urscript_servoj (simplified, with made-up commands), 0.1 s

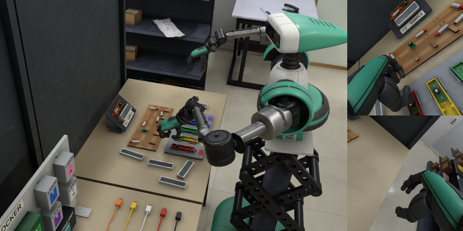R joints 63 96 -64 117 73 -48 28, 460 -409 956, 0 0 -100, 100 0 0, 40, tips 15 20 125, 24 75 126, 7 75 125, -10 41 66, -21 39 60. L joints 84 52 -96 121 40 -70 79, 473 121 883, -1 0 -100, -100 2 1, 10, tips 18 -29 107, 18 -65 108, 6 -44 74, -10 -40 66, -21 -39 59. Torso joints 264. Base. Camera 194 1429 1946, 16 -80 -57, -97 -24 6
right: servoj([1.0949, 1.6788, -1.1209, 2.0336, 1.2791, -0.8426, 0.4952])
right: rq_move(149)
right: set_thumb([0.015, 0.020, 0.125])
right: set_index([0.024, 0.075, 0.126])
right: set_middle([0.007, 0.075, 0.125])
right: set_ring([-0.010, 0.041, 0.066])
right: set_little([-0.021, 0.039, 0.060])
left: servoj([1.4624, 0.9068, -1.6704, 2.1115, 0.6942, -1.2295, 1.3727])
left: rq_move(228)
left: set_thumb([0.018, -0.029, 0.107])
left: set_index([0.018, -0.065, 0.108])
left: set_middle([0.006, -0.044, 0.074])
left: set_ring([-0.010, -0.040, 0.066])
left: set_little([-0.021, -0.039, 0.059])
set_torso([0.264])
set_base([0.000, 0.000, 0.0000])

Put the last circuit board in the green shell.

right: servoj([1.0933, 1.6774, -1.1227, 2.0319, 1.2775, -0.8404, 0.4957])
right: set_index([0.024, 0.074, 0.126])
right: set_middle([0.007, 0.074, 0.126])
left: servoj([1.4808, 0.7935, -1.6447, 1.9023, 0.8124, -1.1361, 1.2132])
left: rq_move(227)
left: set_ring([-0.010, -0.040, 0.065])
set_torso([0.266])
set_base([0.000, 0.000, -0.0003])
